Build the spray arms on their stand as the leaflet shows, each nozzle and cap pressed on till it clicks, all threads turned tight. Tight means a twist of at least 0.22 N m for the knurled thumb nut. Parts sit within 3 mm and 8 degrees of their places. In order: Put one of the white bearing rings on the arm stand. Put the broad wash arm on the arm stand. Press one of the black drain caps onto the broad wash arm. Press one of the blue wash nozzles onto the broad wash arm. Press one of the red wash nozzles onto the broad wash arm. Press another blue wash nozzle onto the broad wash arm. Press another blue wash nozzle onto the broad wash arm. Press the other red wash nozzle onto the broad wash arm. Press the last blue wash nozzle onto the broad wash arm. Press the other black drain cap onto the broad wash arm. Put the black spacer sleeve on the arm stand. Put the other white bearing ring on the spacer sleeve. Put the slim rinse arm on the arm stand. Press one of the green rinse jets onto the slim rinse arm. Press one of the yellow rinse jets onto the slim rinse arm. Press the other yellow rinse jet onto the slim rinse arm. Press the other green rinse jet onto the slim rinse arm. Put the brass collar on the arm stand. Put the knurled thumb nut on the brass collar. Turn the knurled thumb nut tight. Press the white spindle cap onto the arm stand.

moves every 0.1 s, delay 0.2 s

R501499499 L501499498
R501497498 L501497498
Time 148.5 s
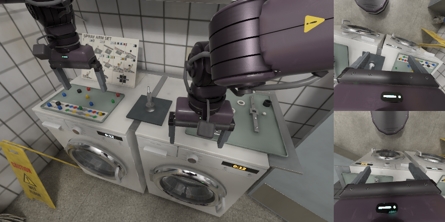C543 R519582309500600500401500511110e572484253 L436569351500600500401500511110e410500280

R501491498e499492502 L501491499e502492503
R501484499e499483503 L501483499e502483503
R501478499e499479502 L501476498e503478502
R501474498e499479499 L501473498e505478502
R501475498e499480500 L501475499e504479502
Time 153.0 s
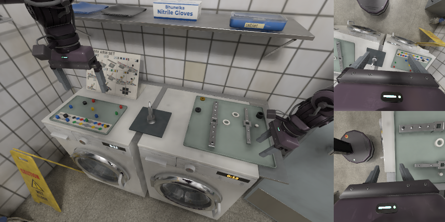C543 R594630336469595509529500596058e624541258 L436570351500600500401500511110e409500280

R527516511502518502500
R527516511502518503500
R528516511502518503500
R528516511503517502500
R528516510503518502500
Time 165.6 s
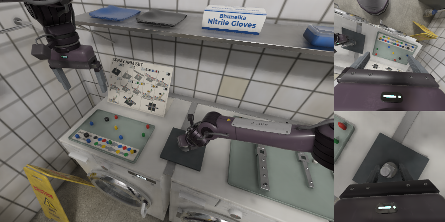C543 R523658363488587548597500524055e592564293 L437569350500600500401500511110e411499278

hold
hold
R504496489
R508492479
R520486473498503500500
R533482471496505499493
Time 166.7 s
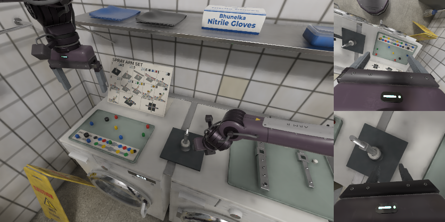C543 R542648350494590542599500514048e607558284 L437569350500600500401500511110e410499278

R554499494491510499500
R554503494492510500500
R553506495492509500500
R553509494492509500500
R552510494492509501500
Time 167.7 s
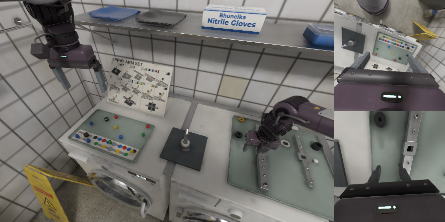C543 R598651344503599511598500478048e619555270 L437569350500600500401500511110e410499278

R515512496495506501500
R506507497498503501500
hold
hold
hold
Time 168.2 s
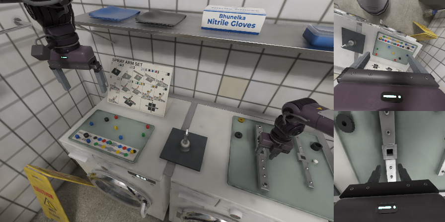C543 R612658343500600500594500466048e616558274 L437570350500600500401500511110e410500277

R503509499
R505518499
R504521498
R502518498500500500500
R501513498
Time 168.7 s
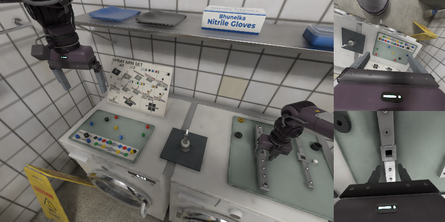C543 R613662343500600500594500466048e616560275 L437570350500600500401500511110e410500278

R500507498
R500503498
hold
hold
R501500499500500500460
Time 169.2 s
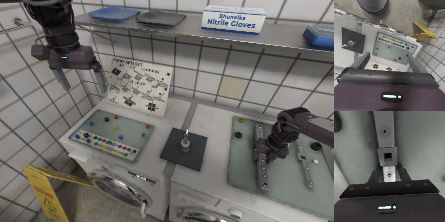C543 R613668343500600500594500466048e614563276 L437570350500600500401500511110e410500277

R501500499500500500460
R500500498500500500460
hold
R501500498500500500460
R501500498500500500466
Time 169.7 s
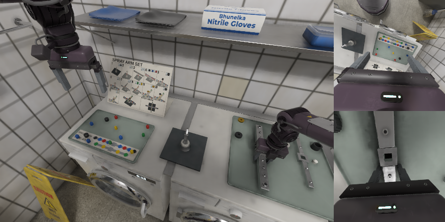C543 R613668343500600500594500466038e614563276 L437570350500600500401500511110e410500278

R501499498
R500493498
R498486499500499500500
R491479501501495500500
R482475502501491500500
R474473503500487500500
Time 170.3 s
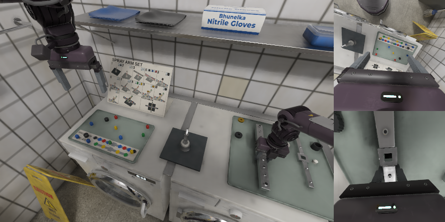C543 R613665343500600499594500467034e614562276 L437570349500600500401500511110e410499277

R470474504500483500500
R469475505500482500500
R469476505500482500500
R468476504501482500500
R468476504501483500500e485486515 Le505502507
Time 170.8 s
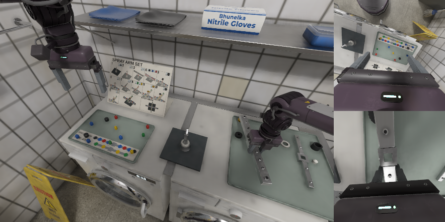C543 R599652346501600500600499493034e614555277 L437570349500600500401500511110e410500277

R468476504500483501500e481481517
R467476505500482501500e478480518
R468477505501482500500
R468477505501483500500
R467478505500483500500e474484517
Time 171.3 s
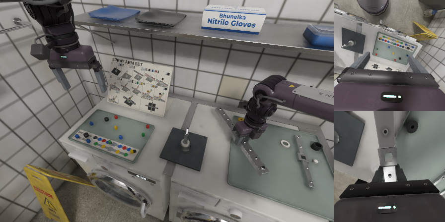C543 R581639349500600500596500527034e607545283 L437569349500600500401500511110e410499277

R466479505500482501500e471482517
R465481505501482501500e471486516
R465483505501483500500
R464484505501483500500
R463487505500483501500
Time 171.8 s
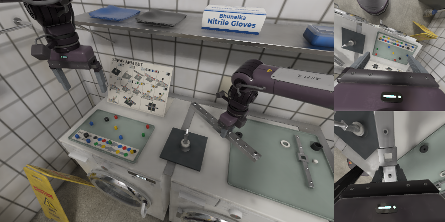C543 R562628353500600500581500559034e597536289 L437569349500600500401500511110e410500277

R462493506500483501500
R463498506501483501500
R467502504501482501500
R473505503501483500500
R484508501501485500500
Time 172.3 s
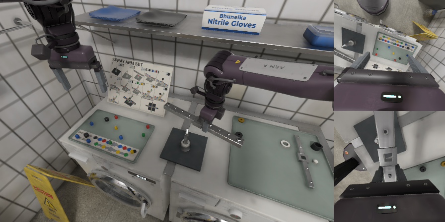C543 R541623356500600500557500582034e582533295 L437569349500600500401500511110e410500277

R494508499500488501500
R500505498500494501500
hold
hold
hold
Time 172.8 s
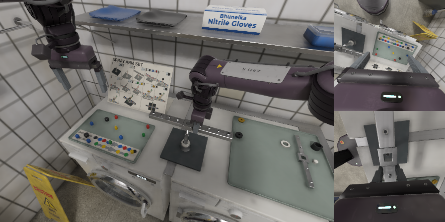C543 R533627358500600500535500594034e575535298 L437569349500600500401500511110e411499277

hold
hold
hold
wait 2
R501506496
R501513496500499501500
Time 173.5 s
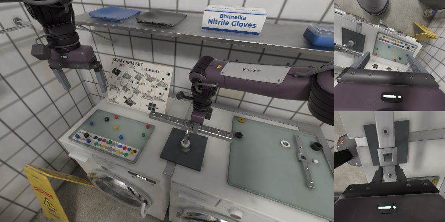C543 R533627358500600500536500593034e575535298 L437569349500600500401500511110e410499277

R501514497
R501510498
R501510497
R501511498
R501510498
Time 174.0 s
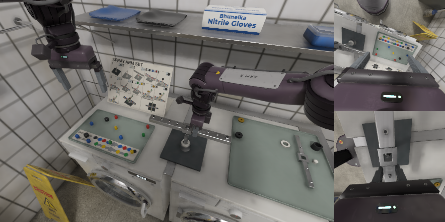C543 R533633357500600500535500594034e575538298 L437569349500600500401500511110e410499277

R501508497
R501506498
R501505498
hold
hold
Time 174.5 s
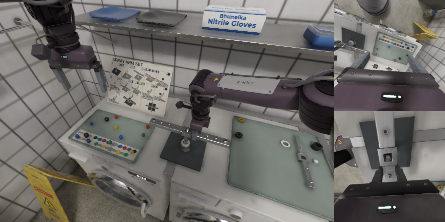C543 R533639357500600500535500594034e574541299 L437569349500600500401500511110e410499277

hold
R501508498
R501518498
R501523497
R501523498
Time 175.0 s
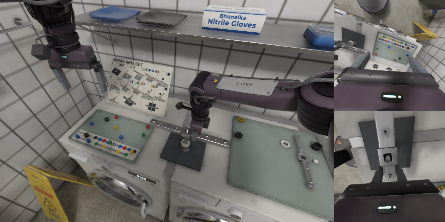C543 R533641358500600500535500594034e574543300 L437569349500600500401500511110e410499277

R501523498
R501521498
R501513498
R501506498501500500512
hold
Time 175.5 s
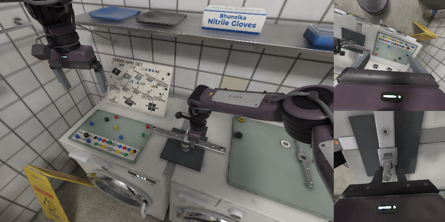C543 R533655357500600500535500594034e571551301 L437569349500600500401500511110e410499277

R501499497500500500500
hold
hold
hold
hold
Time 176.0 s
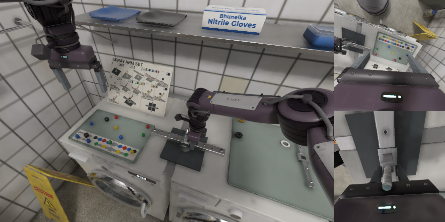C543 R532656358500600500535500594046e571552301 L437569349500600500401500511110e410500277

hold
hold
L498498499
L492496499501499499500
L486495500502498499500
L480493501503498499500e496500497
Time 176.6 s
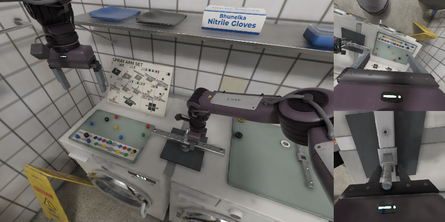C543 R533656358500600500535500594046e571552301 L436569350500600500401500511110e410499278

L474491502504497498500e495499494
L469489501505496497500e492501492
L462489499505496497500e489503490
L456489498506496497500e488503489
L451489496506496498500e486504487
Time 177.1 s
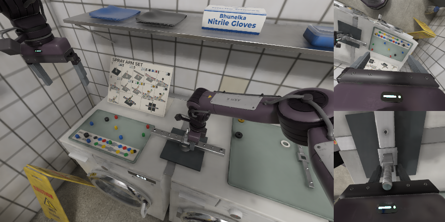C543 R533656357500600500535500594046e571552301 L422565351505600507400504505110e405499272

L447490492506496498500e485506486
L443493488507496498500e484508484
L440497484507496498500e483510483
L439502480507496498500e483512483
L438508476506497498500e482515483
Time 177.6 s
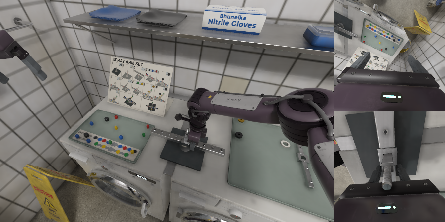C543 R533657358500600500535500594046e571552301 L392560348509598520400509499110e395502259

L439514472506498498500e482518484
L443521470505499499500
L448530468504500499500
L454538468503502498500
L462545469502503498500
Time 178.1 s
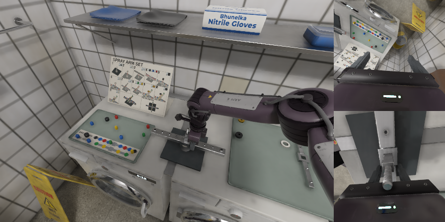C543 R533656358500600500535500594046e571552301 L359568335513594531401515497110e384512246

L471551471502505498500e485532496
L480555475502507498500e486535500
L488559479501509498500e488536505
L496560483500511499500e490536510
L504559489500513499500e492537514
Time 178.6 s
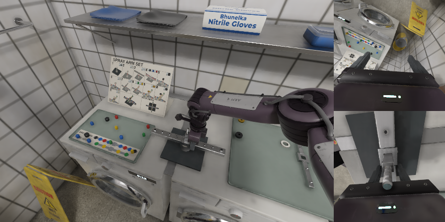C543 R533656358500600500535500594046e572552302 L341596321521592534402520507110e376529238

L511557494499514500500e494535518
L515553498499516501500e496532523
L518548502500518502500e498532527
L519542505500519503500e501529529
L519535508501521504500
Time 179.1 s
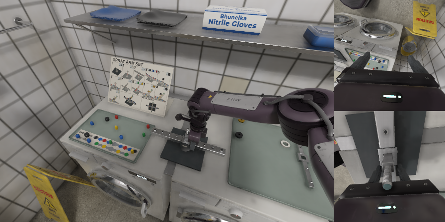C543 R533656358500600500535500594046e572552301 L343627318531592526408521534110e372545243

L517529508500521506500
L515522510500521507500e506517532
L513516511500522507500e508511533
R501500498 L509509513501521508500e508507533
L505504514500522509500e511504535
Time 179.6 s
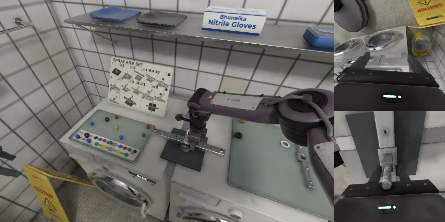C543 R533657358500600500535500594046e572552301 L351645324531594514427514567110e373556254

L502501512500520509500e510501532
L498495513500518509500e512499530
L498493511500517508500e512496529
L496490511500515508500e512495527
L495489509500513508500e511495523
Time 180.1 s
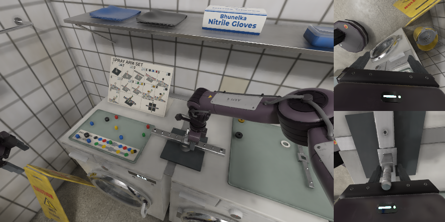C543 R533657358500600500535500594046e571552301 L352646332518598504456505590110e377556266

L494487508500512508500e510495521
L495488506499510507500e511494521
L496489504499508506500
L496489504500507505500
L497492502500505504500
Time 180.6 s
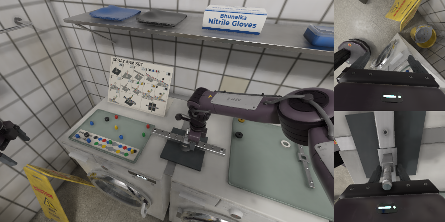C543 R533656358500600500535500594046e572551301 L348639338505600500478501598110e380551273

L499494499500503502500
L501497497500501501500
L502499497
L502499497
hold
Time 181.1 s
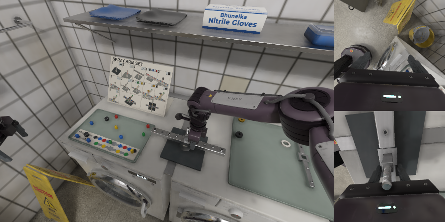C543 R533656358500600500535500594046e572551301 L345636340500600500485500599110e381549275

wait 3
L503498496
L504498494
L504498495
hold
hold
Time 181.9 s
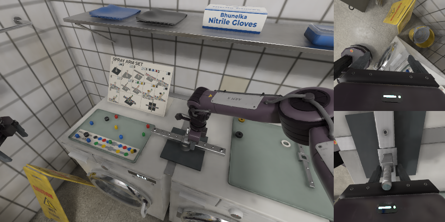C543 R533656358500600500535500594046e572551301 L346636339500600500485500599110e380549274

R502498498 L502499497500500500460
R502490498 L502500497500500500460
R503480497 L503501497500500500460
R509470491500504500500 L503502497500500500460
R516464485500510500500 L502504497500500500460
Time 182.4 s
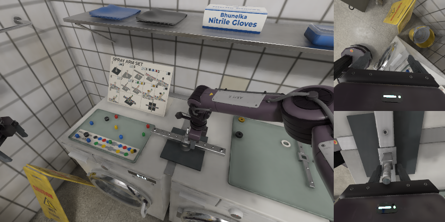C543 R533653358500600500535500594046e572550301 L346636339500600500485500599101e380549274

R525467478500514501500e527479490 L502505496500500501460
R532475472500517500500e533483486 L503506497501500501469
R536484468499518500500 L503507497
R536491467499518500500 L502509497
R537496467500518500500 L501510498
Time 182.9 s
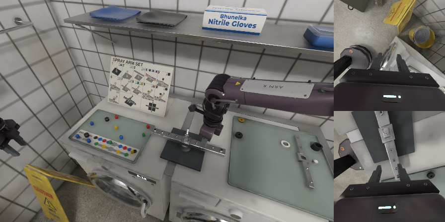C543 R545638348500600501555499583046e589540295 L346641339500600500485500599039e380550274

R537501467500518500500 L502511498
R538505467499518500500 L502511497500500500500
R537507467499518500500 L502512497
R537510467500518500500 L502512497
R537512467500518500500 L502511497
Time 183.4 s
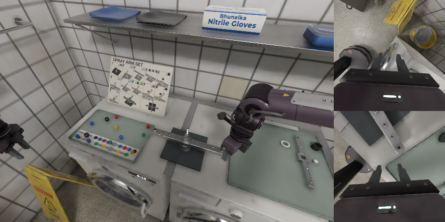C543 R565637330500600500581500559046e611540280 L346647339500600500485500599039e381553275

R536513468500517500500 L502509497
R536514468500517500500e518507470 L502509498
R536515468500518500500 L501508498
R536514468500518500500 L501506497
R536515468500518500500 L502505497
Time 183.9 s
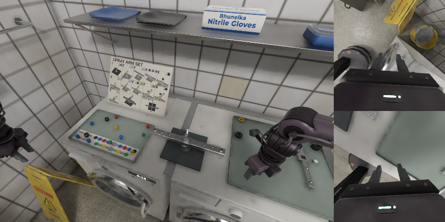C543 R584644313500600501596500529046e626545260 L346653339500600500485500599039e382555277

R533514470500517500500 L503504498
R526511476499515500500 L502503498
R518508483499512500500
R510504492 L501500498
R504501497
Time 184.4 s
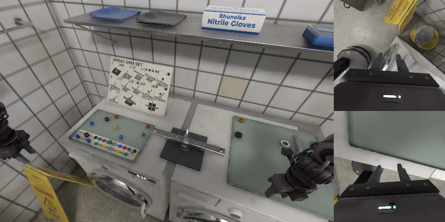C543 R600651299500600500600500497046e632551239 L346656339500600500485500599039e382557279

hold
R501500499501501500500 L502499497
hold
R501500498500500500500
hold
hold
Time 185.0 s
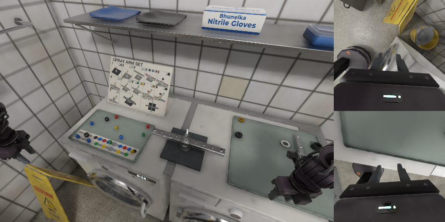C543 R602652297500600501600500493046e633552235 L346657339500600500485500599039e382557279

R501500500 L501499498
R501501500
L502498498
R501500499
hold
hold
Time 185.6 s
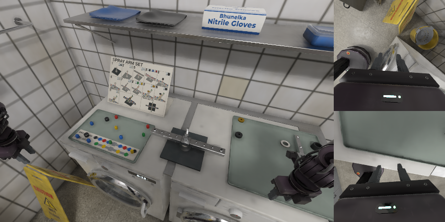C543 R602652298500600500600500494046e633552236 L345657339500600500485500599039e383557279

B501500496
B503502485
L502499498 B507503470
B511504456
B514505444
L503499499 B515506436
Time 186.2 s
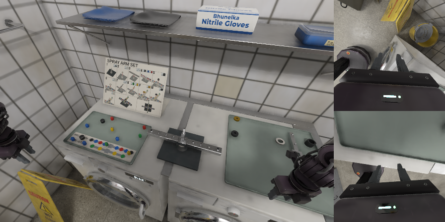C543 R602652298500600500600500494046e633552237 L346657340500600501485500599039e383557280

B516506432
B516506432
B515506436
B513505443
B511504454
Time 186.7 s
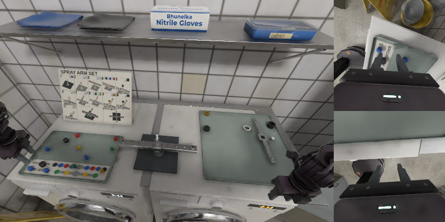C543 R602652298500600500600500494046e633552236 L345657340500600500485500599039e383557279

B508503468
B504502484
hold
hold
hold
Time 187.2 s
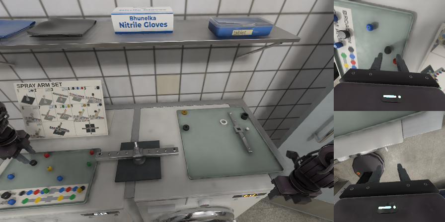C543 R602652297500600500600500494046e632552235 L345657339500600500485500599039e382557279

hold
hold
L502507496
L501516494
L501519494
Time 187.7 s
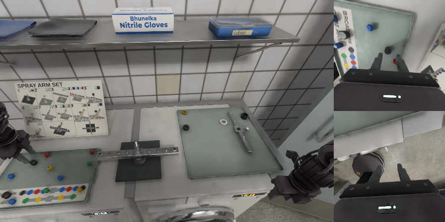C543 R602652298500600500600500494046e633552236 L345657340500600500485500599039e383557279

L502517497
L503512497
R501500499 L503506497
hold
L502499497
